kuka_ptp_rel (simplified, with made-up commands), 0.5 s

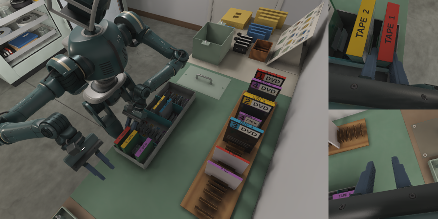R joints 98 88 -77 116 -102 68 30, 482 -418 294, 71 0 -71, 0 -100 0, 31. L joints 69 8 -89 106 -120 49 12, 326 -196 88, 3 -71 -70, -100 -3 0, 21. Torso joints 410. Base. Camera 795 -466 892, -39 47 -79, 82 57 -7

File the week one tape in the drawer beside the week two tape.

L: PTP_REL {A1 -0.05, A2 -0.02, A3 -0.01, A4 -0.06, A5 0.01, A6 -0.03, A7 -0.09}
L: GRIP(36.2)
